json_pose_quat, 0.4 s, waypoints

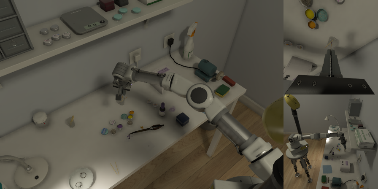R 506 583 77, 37 11 -92, 8 99 15, 2. Camera -275 372 922, 68 10 -73, 14 -99 -1
{"arm": {"position": [0.506, 0.583, 0.077], "rotation": [0.186, 0.055, 0.979, 0.065], "gripper": 0.002}}

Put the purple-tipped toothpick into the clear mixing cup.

{"arm": {"position": [0.502, 0.583, 0.062], "rotation": [0.186, 0.055, 0.979, 0.066], "gripper": 0.014}}
